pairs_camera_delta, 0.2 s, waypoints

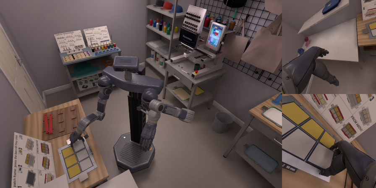R -532 414 1327, -2 68 73, -85 37 -37, 56, tips 15 0 125, 15 97 126, 6 45 62, -10 42 56, -22 42 51. L 29 290 982, 0 76 65, 43 -59 68, 96, tips 15 12 123, 21 -106 124, 4 -106 125, -12 -107 122, -28 -104 102. Base. Camera 1203, 0 -76 -65

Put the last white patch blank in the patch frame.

R: position x=+0 y=+1 z=-2 grip=-15 thumb thumb_x=+0 thumb_y=+8 thumb_z=+1 index index_x=+0 index_y=-6 index_z=+1 middle middle_x=+0 middle_y=+0 middle_z=+0 ring ring_x=+0 ring_y=+0 ring_z=+0 little little_x=+1 little_y=-1 little_z=+1 | L: position x=+0 y=+0 z=+0 rotation rx=-0.1 ry=+0.0 rz=+0.0 | base forward=+0 left=+0 turn_left=+0.0
